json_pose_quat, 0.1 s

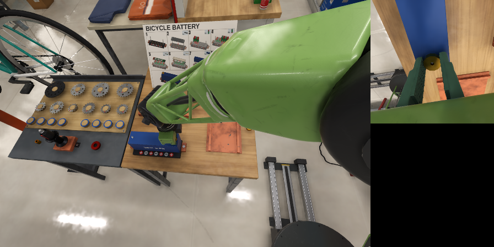R 874 125 91, 0 0 -100, 70 -72 0, 25. Camera 595 225 727, 41 -25 -88, -69 -71 -12
{"arm": {"position": [0.874, 0.125, 0.091], "rotation": [0.000, 0.927, 0.375, -0.002], "gripper": 0.025}}

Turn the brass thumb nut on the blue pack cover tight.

{"arm": {"position": [0.873, 0.125, 0.091], "rotation": [0.000, 0.930, 0.367, -0.002], "gripper": 0.013}}
